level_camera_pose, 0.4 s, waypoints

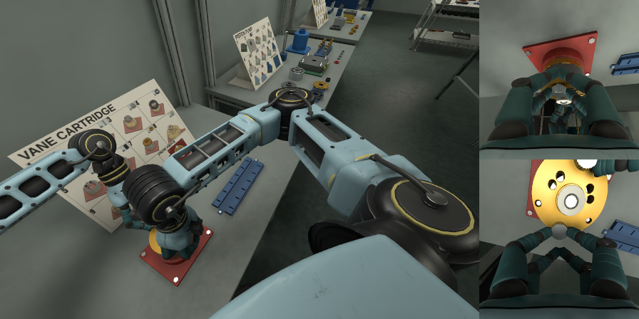R -122 461 140, 0 100 0, 20 0 98, 17, tips 18 -16 130, 19 17 130, -19 6 130, -19 -4 131. L -227 471 199, 34 88 -33, 69 0 72, 0, tips 19 4 129, 19 -6 130, -19 -17 131, -19 17 130. Base. Camera 575, 0 76 65, 100 0 0
R469615285500600500520500598017t500500500i500500500m500500500r500500500 L443618300534588467569500572000t500500500i500500500m500500500r500500500 B500500500

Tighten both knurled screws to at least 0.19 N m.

R469615285500600500521500598003t502523490i498464477m500467475r500534473 L444618301527588461582500557000t500479486i500533476m500537477r500465478
